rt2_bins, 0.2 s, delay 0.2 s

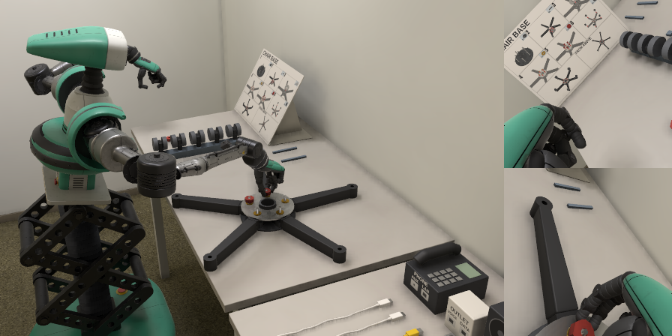R 537 -293 61, 0 0 -100, 85 53 0, 20, tips 13 30 124, 25 65 125, 6 64 124, -10 40 63, -21 39 56. L 356 462 182, 1 1 -100, -97 26 -1, 21, tips 17 -22 107, 17 -72 108, 7 -44 75, -9 -40 66, -22 -39 60. Base. Camera -54 -1736 954, 31 83 -46, 93 -37 -3

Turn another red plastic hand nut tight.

0 128 128 129 130 128 58 241 129 129 128 128 128 128 128 128 128 128 128 127 128 128 127 128 128 128 128 128 128 199 128 128 128 128 128 128 128 128 128 128 128 128 128 128 128 128 128 128
